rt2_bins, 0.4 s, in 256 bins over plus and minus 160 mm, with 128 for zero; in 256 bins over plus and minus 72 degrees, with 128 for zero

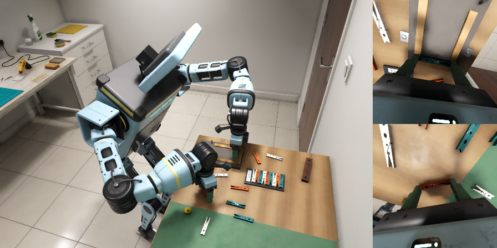R 504 -180 26, -1 0 -100, 81 -59 0, 72. L 519 76 37, 0 0 -100, -26 97 0, 80. Base. Camera 858 -768 913, -46 64 -62, 84 54 -6

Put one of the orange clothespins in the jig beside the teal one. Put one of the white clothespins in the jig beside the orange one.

0 127 106 159 128 128 71 101 127 97 153 129 128 183 23 128 128 128
